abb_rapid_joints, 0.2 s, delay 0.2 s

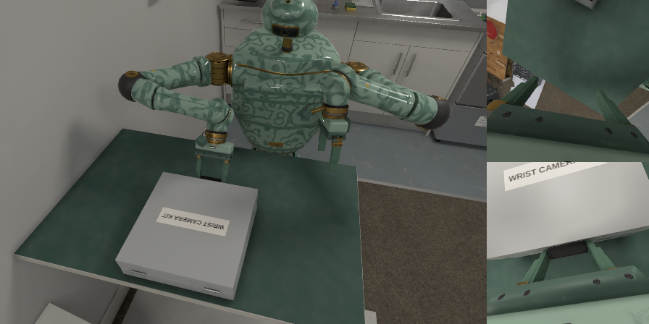R joints 114 52 -101 137 -150 102 61, 486 -199 93, 49 -6 -87, -10 -100 1, 70. L joints 114 36 -72 120 144 -136 52, 468 140 218, 26 3 -96, -95 -13 -27, 110. Torso joints 202. Base. Camera 1137 -24 798, -72 -8 -69, -13 99 1
T_ROB_R: MoveAbsJ [113.6,52.0,-100.8,136.5,-150.4,102.0,60.8], vmax, fine, tool0;
T_ROB_R: g_MoveTo 70.0;
T_ROB_L: MoveAbsJ [113.6,36.5,-71.7,120.4,143.7,-136.2,52.3], vmax, fine, tool0;
T_ROB_L: g_MoveTo 110.0;
Set_torso [202.3];
Set_base [0.0,0.0,0.0];

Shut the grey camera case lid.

T_ROB_R: MoveAbsJ [112.7,53.4,-100.8,136.5,-149.6,100.6,59.8], vmax, fine, tool0;
T_ROB_R: g_MoveTo 62.8;
T_ROB_L: MoveAbsJ [113.8,36.2,-71.9,120.4,143.8,-136.2,52.5], vmax, fine, tool0;
